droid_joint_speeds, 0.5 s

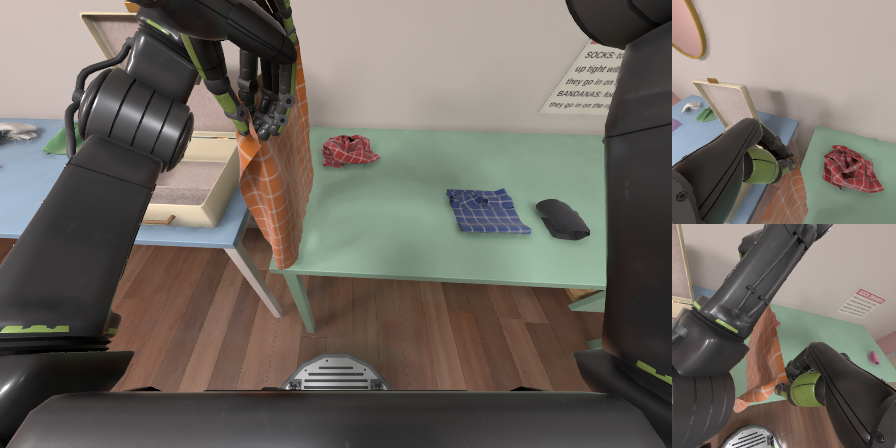R joints 134 -5 -81 85 100 -111 126, 354 105 587, 5 17 -99, 83 -56 -5, 0, tips 15 43 125, 21 52 126, 5 49 125, -12 46 122, -28 49 110. L joints 100 4 -45 49 30 -99 75, 683 98 592, 28 -30 -91, -75 -67 -1, 0, tips 19 -42 125, 22 -54 127, 7 -44 123, -13 -47 121, -28 -49 110. Torso joints 396. Base. Head 0 52. Camera 99 1 720, 61 0 -79, 0 -100 0

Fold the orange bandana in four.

[0.20, -0.23, -0.26, -0.31, 0.25, -0.09, -0.10, 1.00, 0.000, 0.000, 0.000, 0.000, 0.000, 0.000, 0.000, 0.000, 0.000, 0.000, 0.000, 0.000, 0.000, 0.000, 0.000, 0.05, -0.07, -0.04, -0.12, 0.01, -0.04, -0.08, 1.00, 0.000, 0.000, 0.000, 0.000, 0.000, 0.000, 0.000, 0.000, 0.000, 0.000, 0.000, 0.000, 0.000, 0.000, 0.000, 0.001, 0.000, 0.000, 0.000, 0.00, 0.00]
